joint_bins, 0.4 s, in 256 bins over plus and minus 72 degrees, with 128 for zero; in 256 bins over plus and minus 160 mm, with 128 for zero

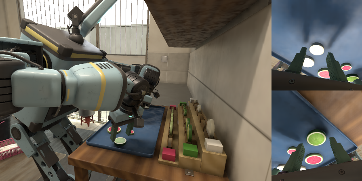R joints 115 48 -92 106 105 -84 -89, 446 -193 40, -27 20 -94, -58 -82 -1, 57. L joints 109 18 -85 92 100 -87 -72, 448 0 39, -29 -18 -94, 57 -82 -2, 45. Torso joints 373. Base. Camera 619 -645 310, -25 94 -21, 96 27 3

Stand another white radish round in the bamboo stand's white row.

128 128 128 128 128 128 128 131 125 128 127 127 126 130 127 105 128 128 128 128
